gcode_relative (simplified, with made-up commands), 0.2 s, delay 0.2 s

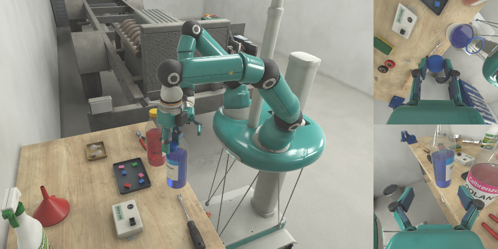R 435 46 129, 38 87 -29, 90 -42 -7, 96. L 572 244 260, 0 0 -100, -84 -54 0, 38. Camera 787 841 759, -34 -76 -56, -92 39 3

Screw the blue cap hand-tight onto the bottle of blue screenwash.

T1 G91 G1 X21.7 Y27.1 Z-10.8 A-1.2 B-2.2 C-4.1 S95.8
T2 G91 G1 X-25.8 Y-24.9 Z3.0 A0.0 B0.3 C2.1 S30.6
